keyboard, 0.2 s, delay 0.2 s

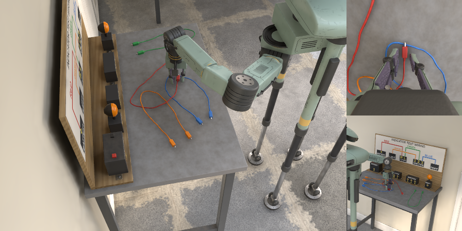R -20 1100 1095, 1 99 13, 100 0 -9, 28. Base. Camera 1963, -3 78 63, 100 3 0

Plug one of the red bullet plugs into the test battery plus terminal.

> f1 x28
